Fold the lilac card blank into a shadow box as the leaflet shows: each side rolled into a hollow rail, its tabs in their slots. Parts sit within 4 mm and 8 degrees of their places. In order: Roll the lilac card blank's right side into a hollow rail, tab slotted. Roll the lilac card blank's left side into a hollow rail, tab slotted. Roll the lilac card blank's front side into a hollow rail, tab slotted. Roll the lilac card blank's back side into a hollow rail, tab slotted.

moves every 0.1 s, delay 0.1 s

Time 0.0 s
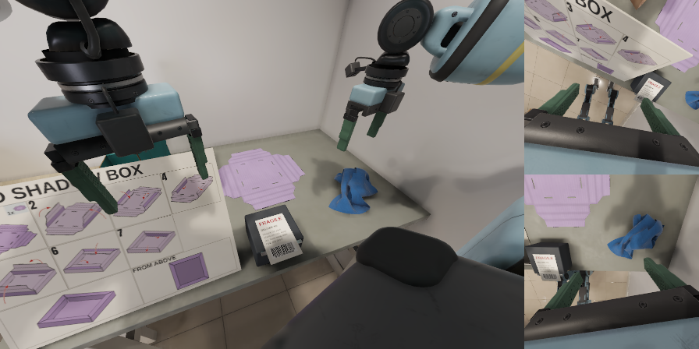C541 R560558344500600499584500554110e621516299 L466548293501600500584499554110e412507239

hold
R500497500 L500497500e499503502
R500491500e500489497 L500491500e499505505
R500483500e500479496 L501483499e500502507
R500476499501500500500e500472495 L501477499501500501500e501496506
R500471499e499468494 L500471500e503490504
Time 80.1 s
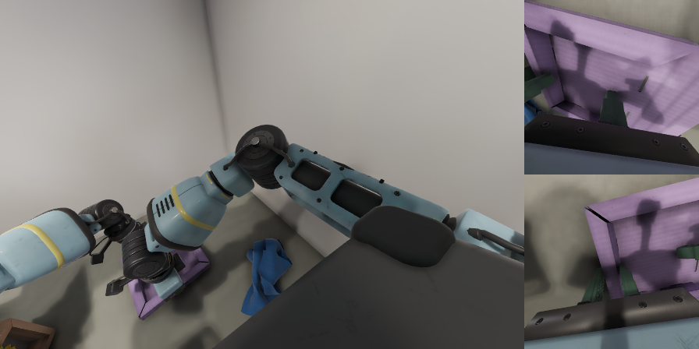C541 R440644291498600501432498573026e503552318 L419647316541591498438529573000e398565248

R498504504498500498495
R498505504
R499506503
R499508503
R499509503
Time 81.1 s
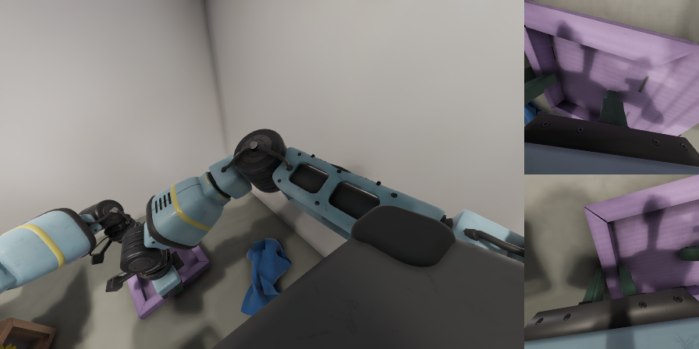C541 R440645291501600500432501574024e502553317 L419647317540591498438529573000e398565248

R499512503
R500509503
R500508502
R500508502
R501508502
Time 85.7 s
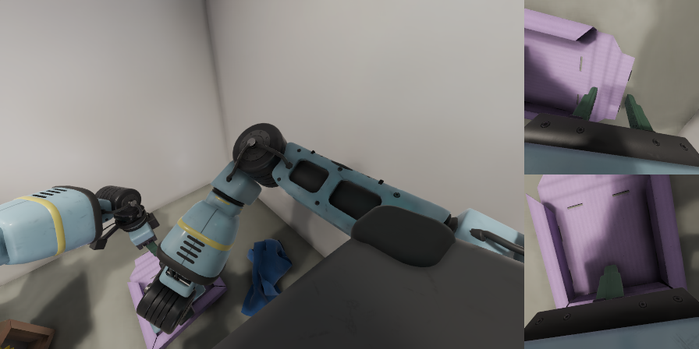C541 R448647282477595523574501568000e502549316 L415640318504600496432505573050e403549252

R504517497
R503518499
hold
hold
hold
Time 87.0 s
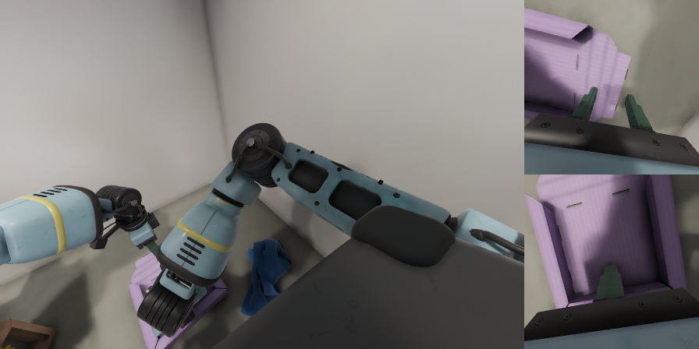C541 R449647282478595523573501568000e502549316 L415639318504600496432505573050e402549252

R498516503 L502520509500501500500
L502523508
L500518504
R498516503 L502511498
L504504494
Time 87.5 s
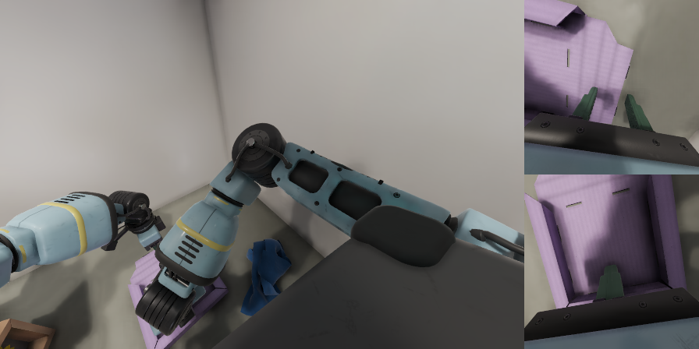C541 R448647282480596522573500568000e502549316 L416648320504600496433505574050e406556255

L506502492
L506502492
hold
L504503495
hold
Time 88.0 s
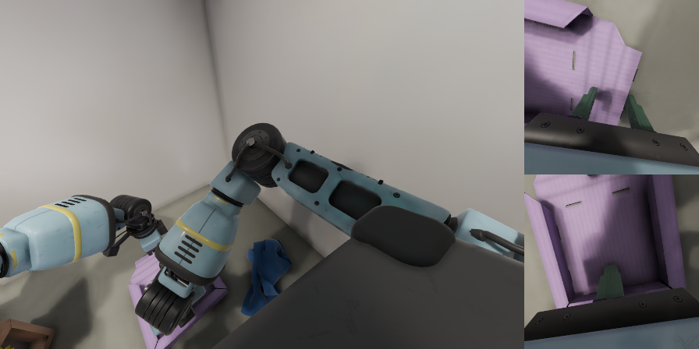C541 R449647281480596521573500568000e502549316 L418648318503600498433503574052e404554253

hold
L503497496
L501493498
L498496501
L495503504
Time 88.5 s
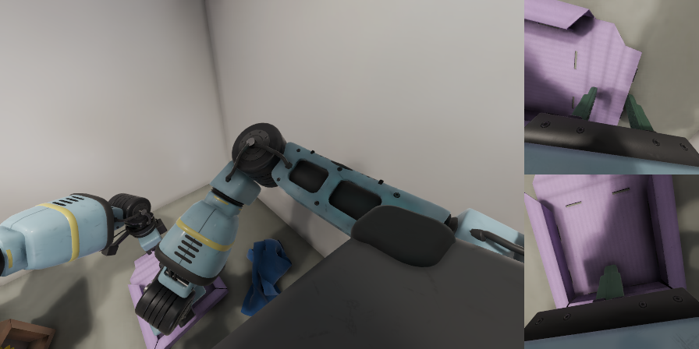C541 R448647282480596521573500568000e502549316 L418645318503600498433504574051e404553253

L496507505
L498508502
L502505498
L504501495
L502497497
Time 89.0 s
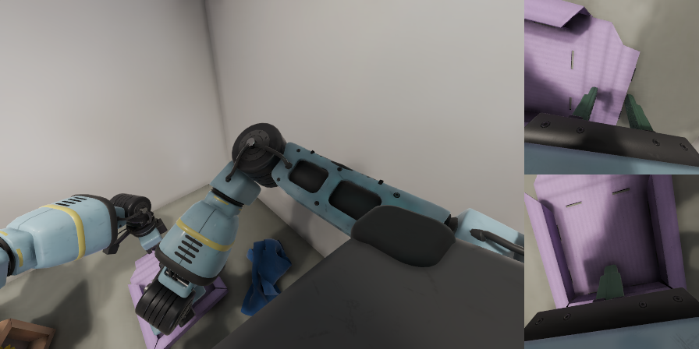C541 R448647282480596521573500568000e502549316 L418647319503600497433505574051e404555254

L502495497500500500500
L503495496502500503500
L503496495505500506500e492488494
L504498494507500507500e489491492
L505500493507500506500e490494493
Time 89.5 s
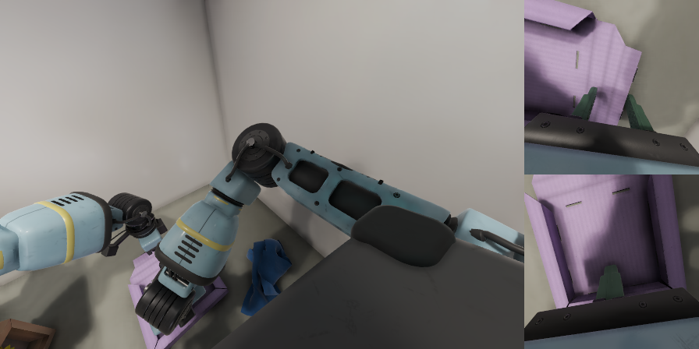C541 R448647282480596521573500568000e502549316 L419644318496600504433494574051e401549251

L507502492505501504500e492498494
L508504491502501502500e495500496
L509505490498500499500e497503498
L510506489495500496500e498505499
L508505491493500493500
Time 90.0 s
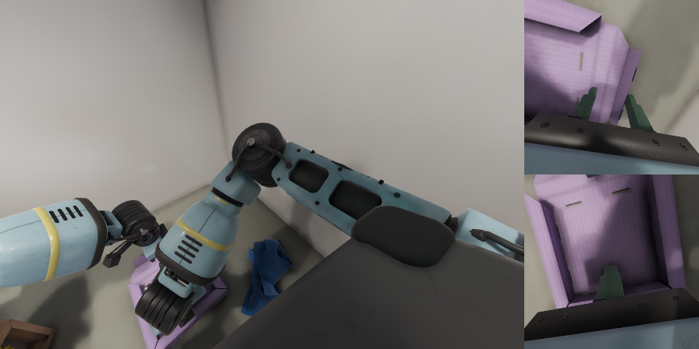C541 R448647282480596521573500568000e502549316 L421643315489599512433484573051e398548249

L506505492491500491500
L505505493490500491500
L505506493490500492500
L504508494493500495500
L502508497
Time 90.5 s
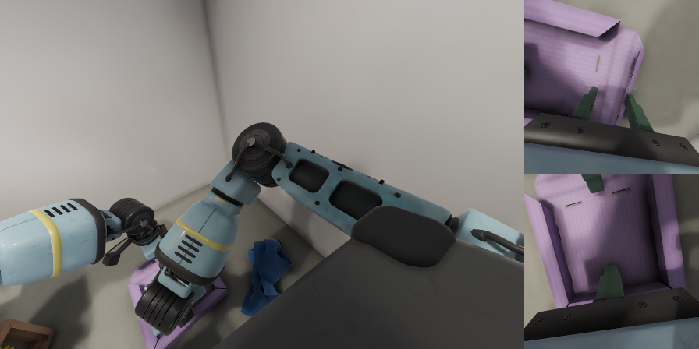C541 R448647282480596521573500568000e502549316 L425644311502600498432503574050e398552249

L497503502
L492498507
L488498512
L487502513
L491508509
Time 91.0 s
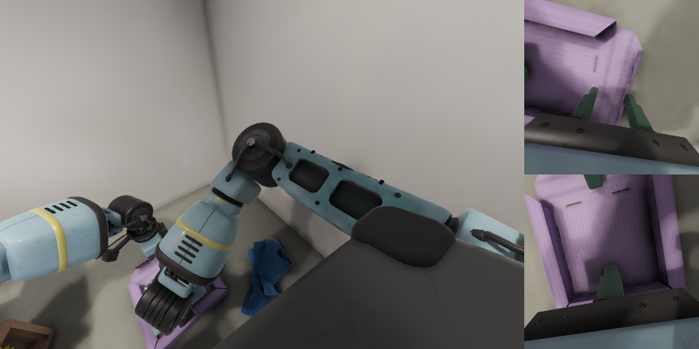C541 R448647282480596521573500568000e502549316 L422644314503600496433505574050e400554251

L496512504
L503510497
L507505492
L505502494
hold
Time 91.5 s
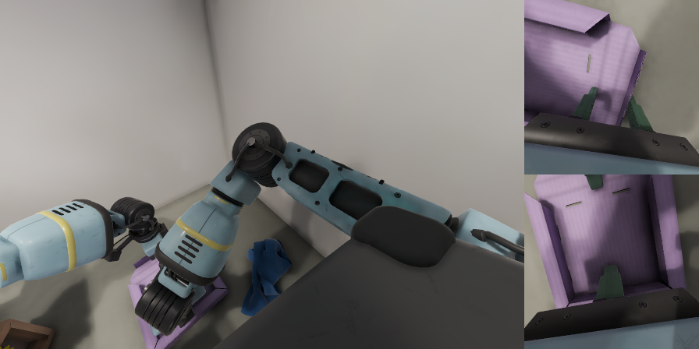C541 R448647281480596521573500568000e502549316 L422646314502600497432504574051e400555250

hold
hold
L502498497501501501500
L502494496502501502500
L504493495501500501500
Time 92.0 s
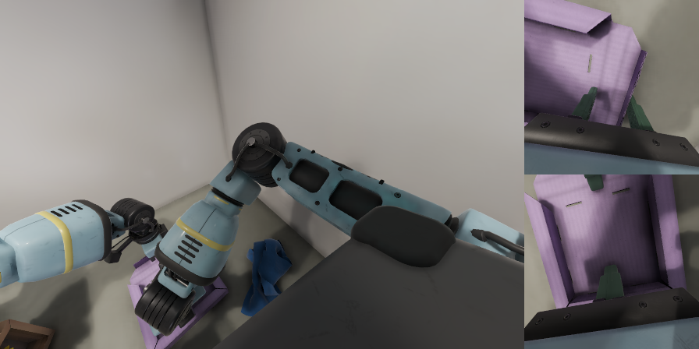C541 R449647281480596521573500568000e502549316 L422645314500600500433500574051e399553249

L505495493
L507497491497500498500
L509499489496500496500
L511503487495500496500
L512507486494501496500
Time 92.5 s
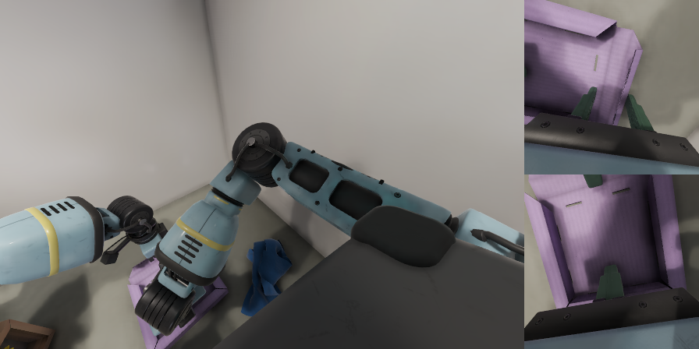C541 R449647281480596521573500568000e502549316 L424641312500600501432500574052e397550248

L512510486493501494500
L507506492494500494500
L504506495495500496500
L502506497496500497500
L498506501498500499500
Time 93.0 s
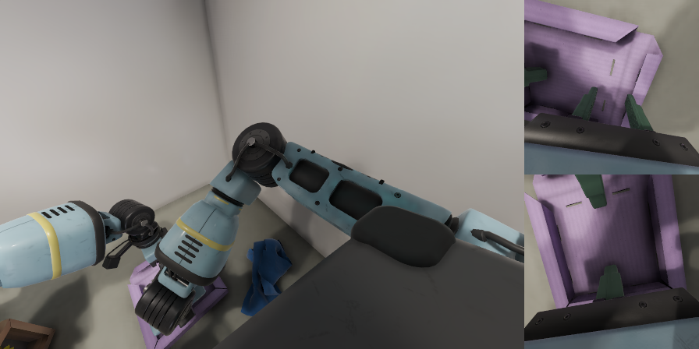C541 R448647282480596521573500568000e502549316 L428644307507599493433510574050e397553249

L493505507501500501500
L490505510503500502500
L490506511504500503500e504498503
L493507508504500504500
L496507504504500504500
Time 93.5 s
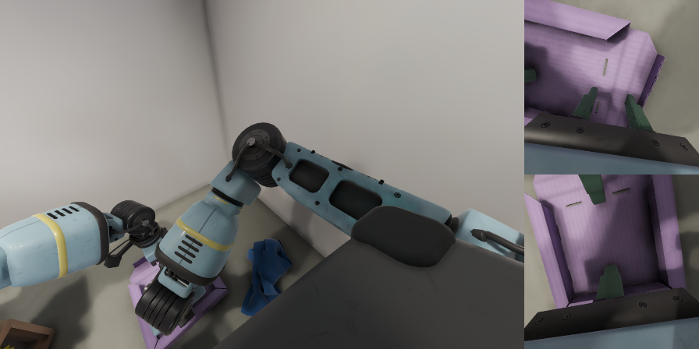C541 R448647282480596521573500568000e502549316 L425646311504600496433505574050e399554250

hold
hold
hold
L498494501500500500500
L499486500501500501500
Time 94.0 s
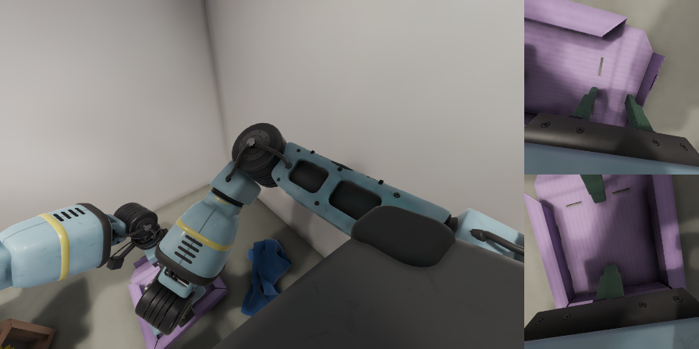C541 R448647282480596521573500568000e502549316 L425647311501600499433501574050e399553250

L499482501
L497483503
L493488507
L489495512
L488503513499500499500
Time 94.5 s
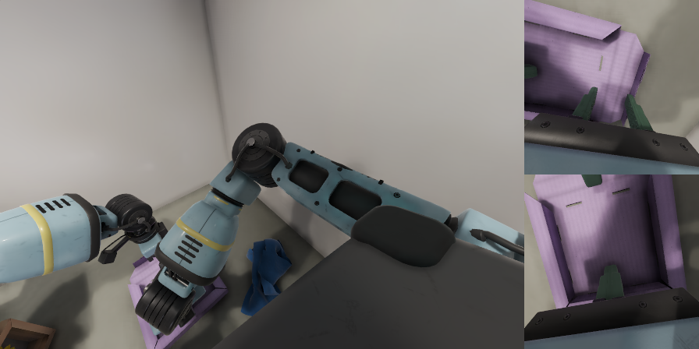C541 R448647282480596521573500568000e502549316 L423638312500600500433500574050e398548249

L489509511498500498500
L492515507497500498500
L497520504497500497500
L500519501
L500515499
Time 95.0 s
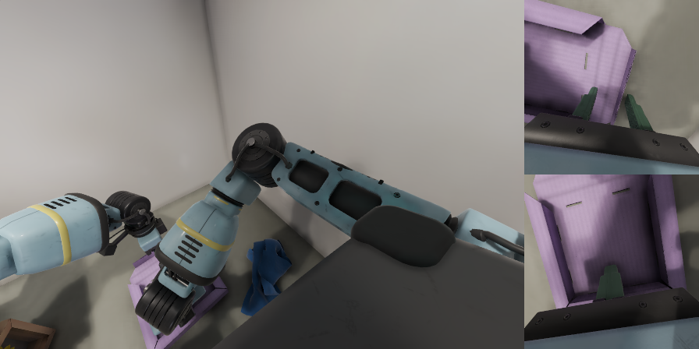C541 R448647282480596521573500568000e502549316 L420645316503600496433505574050e401556251

L504510495499500499500
L507506492
L505503494499500499500
hold
hold
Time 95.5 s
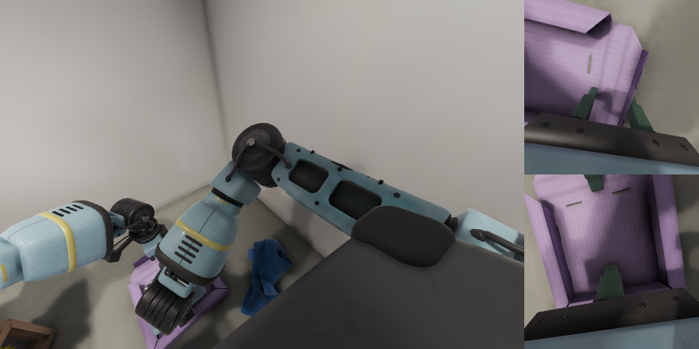C541 R448647282480596521573500568000e502549316 L422647314504600496433505574051e400557251

hold
L502499498501500501500
L502494497503500503500
L503492496502500502500
L504494494500500501500
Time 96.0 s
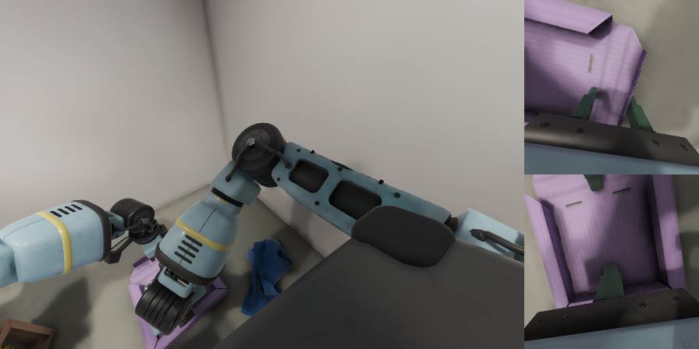C541 R448647282480596521573500568000e502549316 L423645313501600500433500574051e399553250

L506496492498500499500
L508498491497500497500
L510501489496500496500
L511504487495501496500
L511507487494501495500
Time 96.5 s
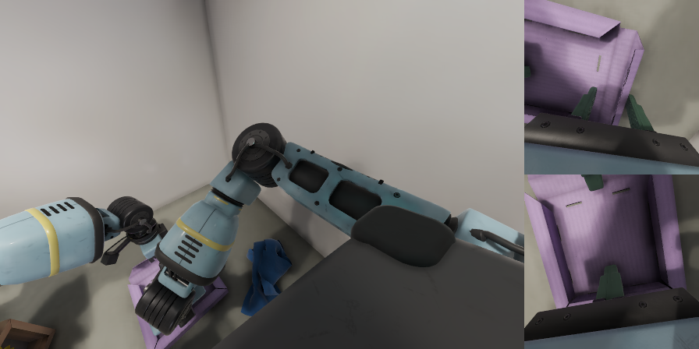C541 R448647282480596521573500568000e502549316 L425642311502600499432502574052e397551248

L508508490494500495500
L508508491494500495500
L506509493
L501508498
L497507502498500499500
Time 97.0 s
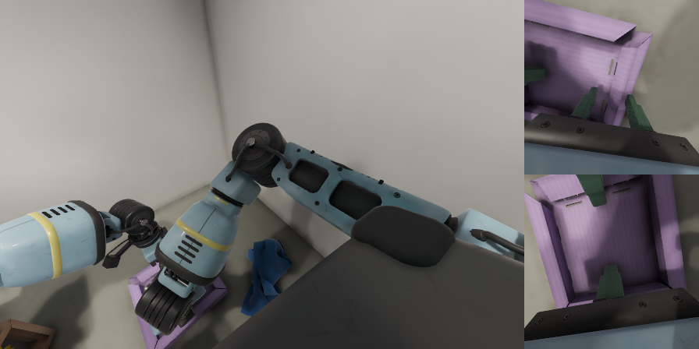C541 R448647282480596521573500568000e502549316 L428644308506600494433509574051e398553249

L494508506501500501500
L492509508503501503500e504500503
L494510506503500503500
L497509503503500503500
L499506501
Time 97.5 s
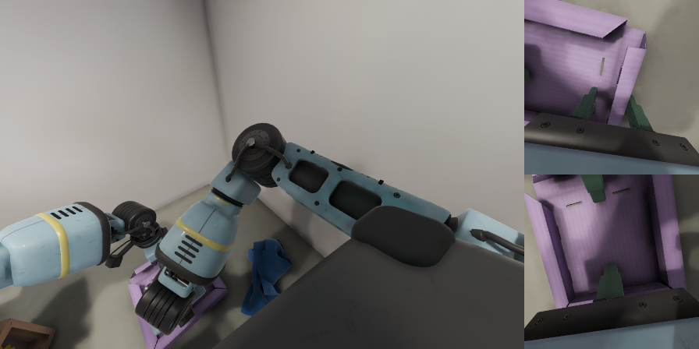C541 R448647282480596521573500568000e502549316 L425647311502600498433503574050e399554250

hold
hold
hold
L502503497499500499500
L505502494498500498500
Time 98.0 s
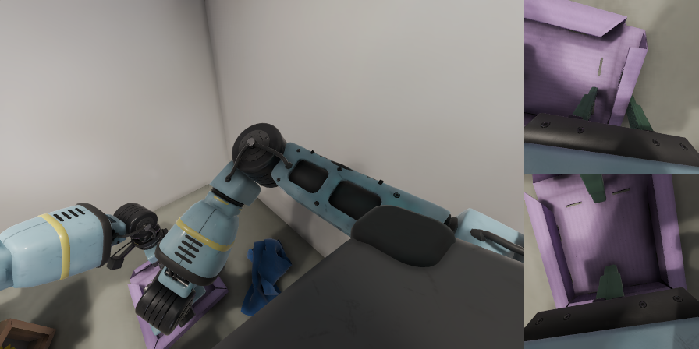C541 R448647282480596521573500568000e502549316 L425648311502600499433502574050e399554250

L504498494495500497500
L503493496493500494500
L505489494491500491500
L507488491490500490497
L510491489491500492500
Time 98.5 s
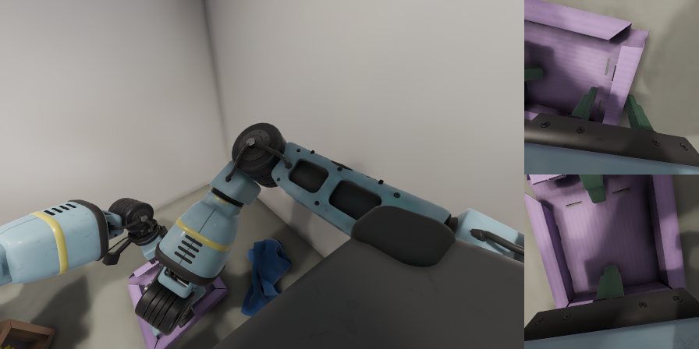C541 R448647281480596521573500568000e502549316 L427643308512599488434516573050e399554249

L509496489
L499501500501500501500
L488505512506500506500
L488504512505500505500
L494501506502501502500
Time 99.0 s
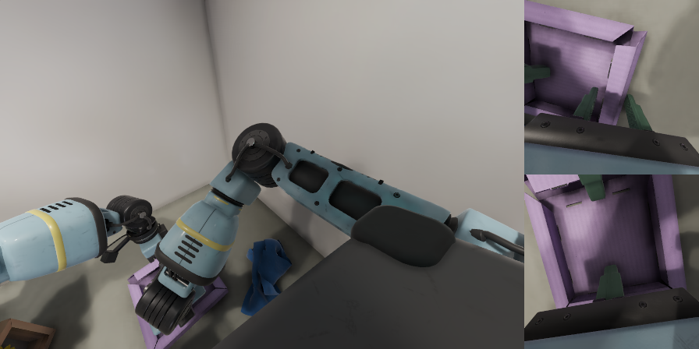C541 R448647282480596521573500568000e502549316 L426642310509599491433513573048e398553249

hold
L499502501500500500500
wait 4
L498502501
L498503501
L498503501
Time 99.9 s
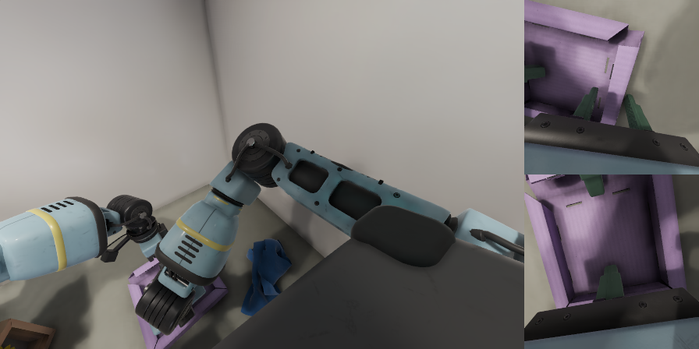C541 R448647282480596521573500568000e502549316 L426642310508599491433512574048e398553250

hold
hold
L498511502503500503500
L497519503506500506500
L501514499503500503500
L504502495499500498500
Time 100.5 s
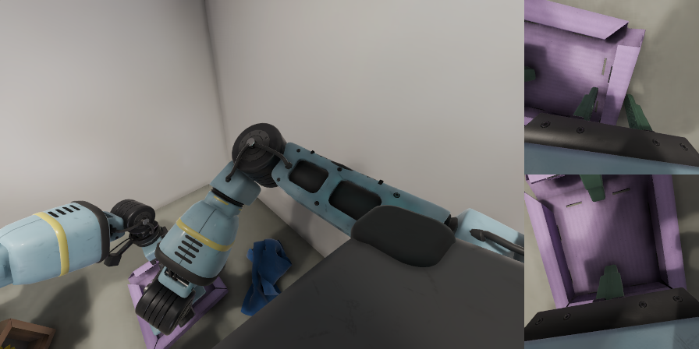C541 R448647282480596521573500568000e502549316 L426647310503600496433505574048e399554250

L504494495495500495500
L503492496492500493500
L504492496492500493500
L504493495494500494500
L504496495
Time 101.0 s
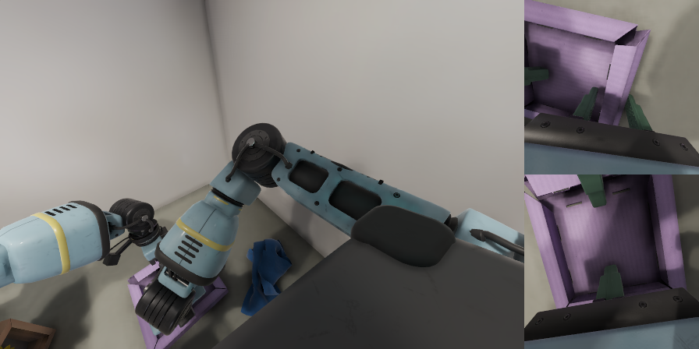C541 R448647282480596521573500568000e502549316 L428643307512598486434518573049e399555249

L503498496499500499493
hold
L499501501500500500488
L497503502502500503500
L499504502505500505495e500491501
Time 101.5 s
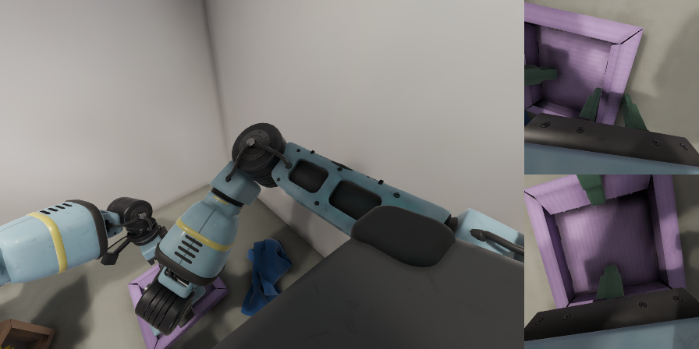C541 R448647282480596521573500568000e502549316 L429643306513598486434519572035e398554249

L498505502507500506500
L498505502507501506496
L498505502507500506500
L499504501505500505497
L500504500503500503500
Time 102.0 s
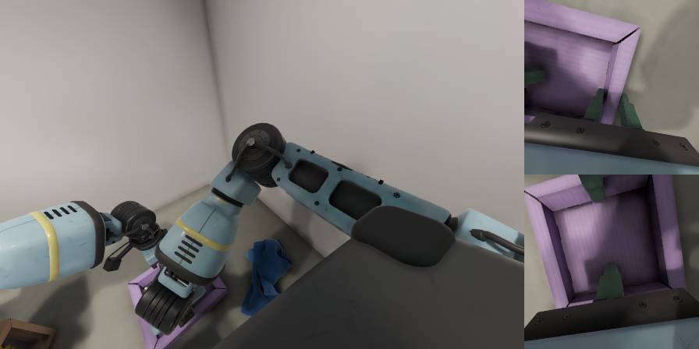C541 R448647282480596521573500568000e502549316 L428644308501600499432502574026e397549249

L501504499502500502495
L501505499
L502506498
L501507498
L501509498
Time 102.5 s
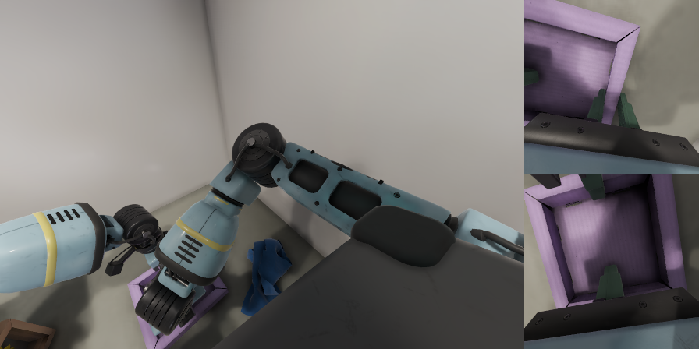C541 R448647282480596521573500568000e502549316 L428644308498600502432497573023e397548249

L501510498498501498496
L501509498497501498508
L501510498
L501510499
L500509499
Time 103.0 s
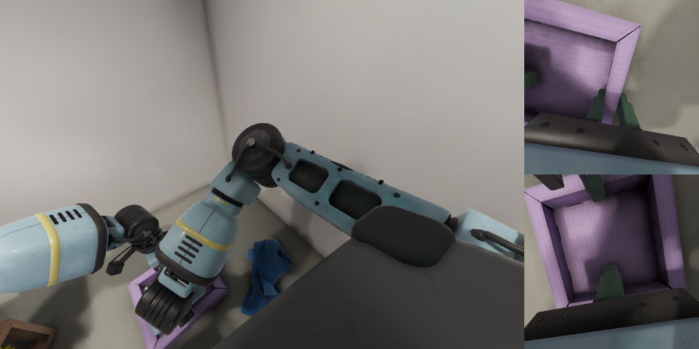C541 R448647282480596521573500568000e502549316 L428645308499600501432499574024e398550249

L500509499
L500509499
L499510500499500499500
L499510500
L499509500
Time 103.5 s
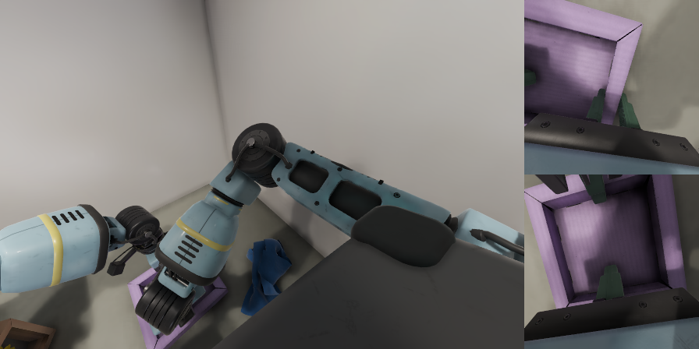C541 R448647282480595521573500568000e502549316 L428646308499600501432499574024e398551249

L498509500
L499507500499500499530
L499501499
L499493499499501500532
L499482501
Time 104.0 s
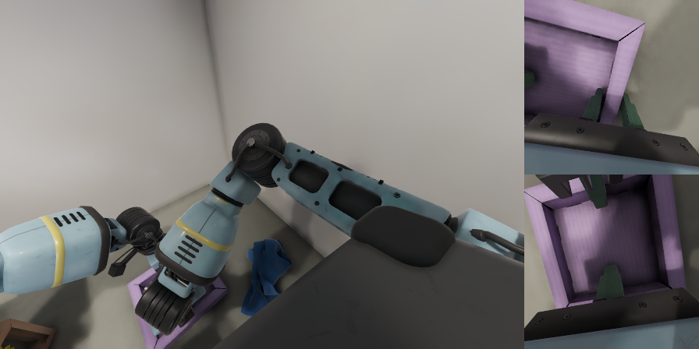C541 R448647282480596521573500568000e502549316 L428647307500600500433500574046e398550249

L499478501500500500500
L498485502
hold
hold
hold
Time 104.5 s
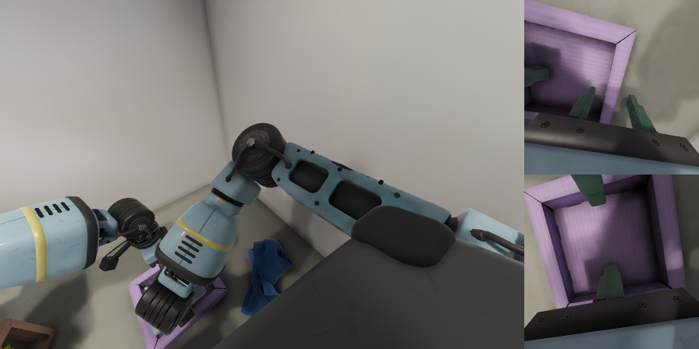C541 R448647282480596521573500568000e502549316 L428639307500600500433499574056e397546248

R500502502 L499488500500500499504
R500488501500500499516e502488502 L497474499500500499508
R500476500498500498500e504480502 L490466494e491474488
R502471498495500496526e507478504 L486468485500500500504e487475482
R503469498494500495500 L479474479
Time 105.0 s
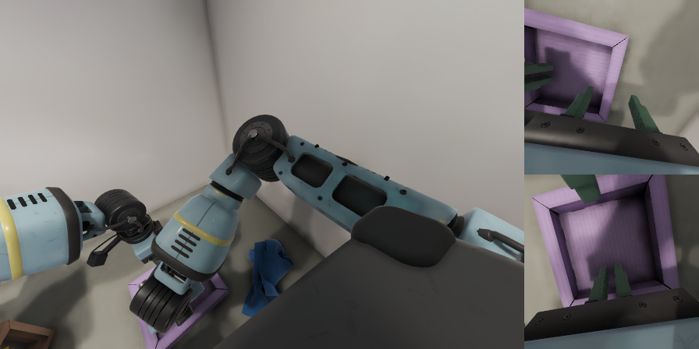C541 R449640281482596519573500568023e504542317 L426627305500600501433500574068e393536242

R503469497494500494518 L474482476499500500504
R505467497494500494500 L470485475
R508468497494500494518 L471487474499500500504
R513469496494500494500 L471488473
R515471495494500494518e514483506 L472488473499500500504
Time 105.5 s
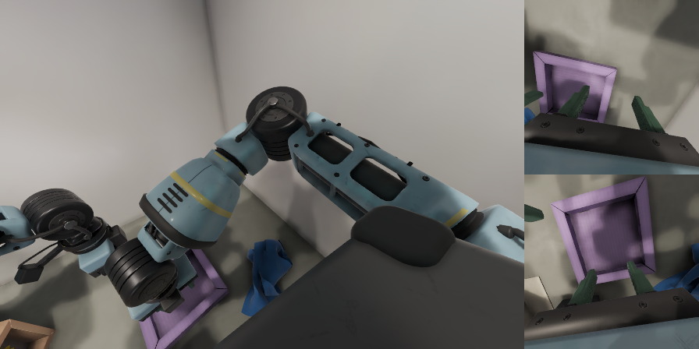C541 R452622280492599508573500568064e511533320 L411617292500600500433500574076e382531225

R514477496494500495500 L477490479
R510484497495500495500 L483494485
R506493498497500496500 L491498492
hold
hold
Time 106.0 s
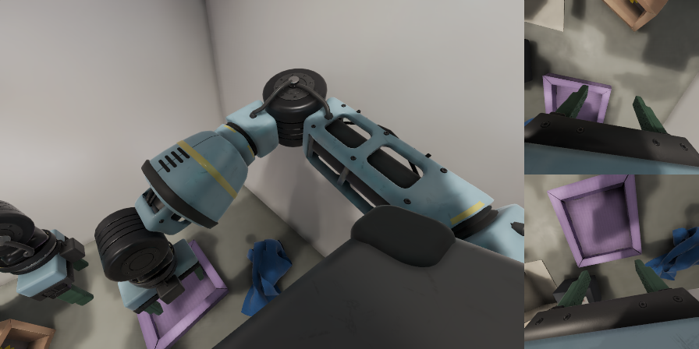C541 R457613278500600500573500568080e515529322 L402613284500600500433500574080e378529216

hold
hold
hold
R501501499 L501500500
L501500499
R501500499 L501500499
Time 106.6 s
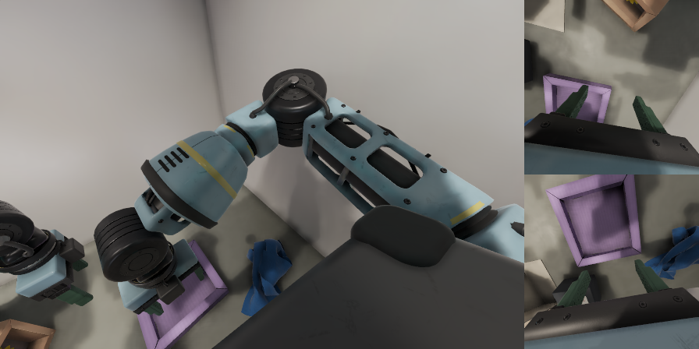C541 R457613278500600500573500568080e514529322 L402613284500600500433500574080e378529216

hold
hold
hold
hold
hold
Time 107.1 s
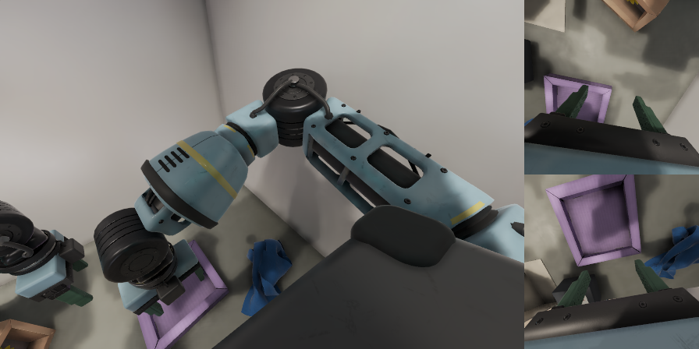C541 R458613278500600500573500568080e514529322 L402613284500600500433500574080e378529216

hold
hold
hold
hold
hold
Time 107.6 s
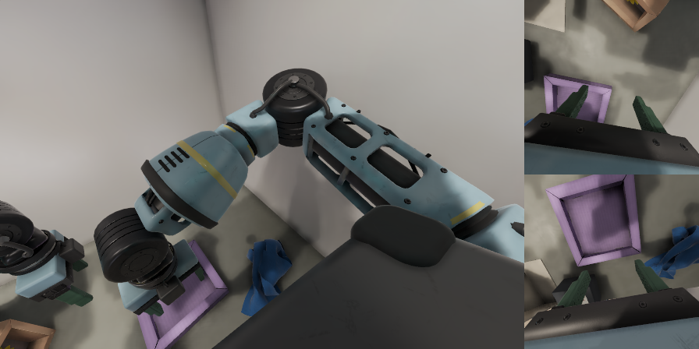C541 R458613278500600500573500568080e514529322 L402613284500600500433500574080e378529216

done
